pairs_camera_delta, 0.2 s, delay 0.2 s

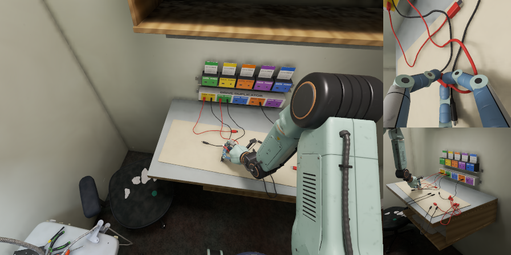R 186 111 818, -29 -13 95, 24 95 20, 12, tips 0 -21 147, 7 -4 140, -14 3 144. Base. Head 8 50. Camera 1554, 0 -64 -77

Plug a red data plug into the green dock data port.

position x=+0 y=-20 z=-23 grip=-3 thumb thumb_x=+0 thumb_y=+1 thumb_z=+0 index index_x=-19 index_y=+1 index_z=-11 middle middle_x=+18 middle_y=-4 middle_z=-10
